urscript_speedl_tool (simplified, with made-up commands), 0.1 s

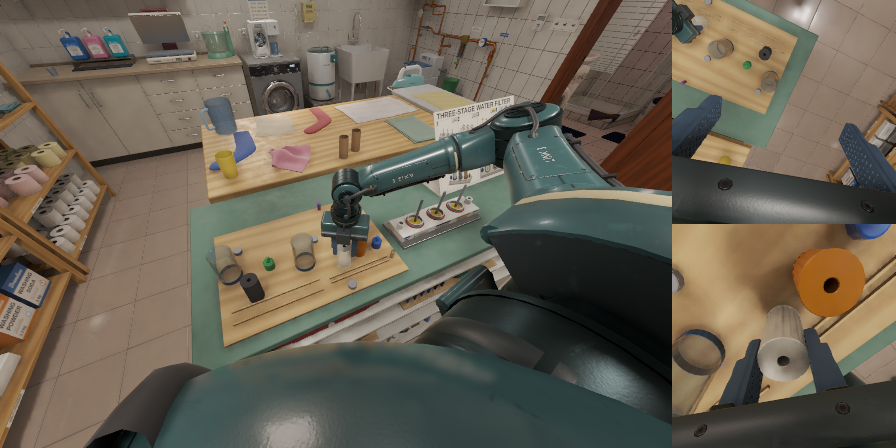R 22 491 378, 0 100 0, 99 0 -14, 37. L -242 -7 222, 0 100 0, -82 0 -57, 110. Base. Head -34 46. Camera 562, 0 72 70, 100 0 0

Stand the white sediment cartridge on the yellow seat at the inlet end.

right: speedl(in_tool([0.000, 0.000, -0.085, 0.00, 0.00, 0.00]), a=5)
right: rq_move(180)
left: speedl(in_tool([0.000, 0.000, 0.000, 0.00, 0.00, 0.00]), a=5)
left: rq_move(0)
set_base([0.000, 0.000, 0.00])
set_head([0.00, 0.00])
